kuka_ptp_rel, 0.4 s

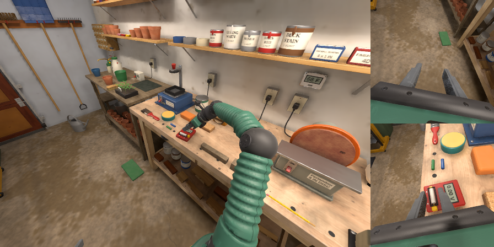R joints 81 37 42 79 14 48 114, 527 -569 992, 66 10 -74, 15 -99 0, 30. L joints -22 20 -22 140 134 28 31, 502 123 827, 62 -25 -74, -38 -92 0, 54. Torso joints 514. Base. Head -48 37. Camera 90 -67 1517, 53 -60 -60, -75 -67 0

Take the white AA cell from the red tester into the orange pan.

R: PTP_REL {A1 -3.40, A2 2.66, A3 -1.49, A4 1.39, A5 -0.47, A6 -5.15, A7 0.39}
R: GRIP(20.8)
L: PTP_REL {A1 -0.01, A2 -0.09, A3 -0.04, A4 0.11, A5 0.04, A6 0.05, A7 -0.09}
